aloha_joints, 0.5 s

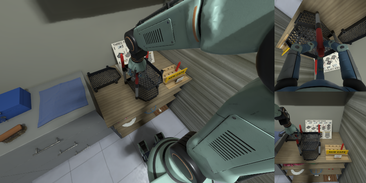R joints -8 -5 115 -13 46 -10, 419 26 291, 28 -9 -96, 87 45 21, 18, tips 0 -18 146, 16 9 147, -14 8 146. Torso joints 235. Base. Camera 41 182 691, 53 -22 -82, -39 -92 0
[-0.146, -0.086, 2.005, -0.219, 0.804, -0.178, 0.13, 0.000, -0.018, 0.146, 0.016, 0.009, 0.147, -0.014, 0.008, 0.146, 0.235, 0.000, 0.000, 0.000]

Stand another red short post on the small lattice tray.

[-0.146, -0.085, 2.004, -0.219, 0.804, -0.178, 0.20, 0.000, -0.022, 0.147, 0.019, 0.011, 0.147, -0.019, 0.011, 0.147, 0.235, 0.000, 0.000, 0.000]
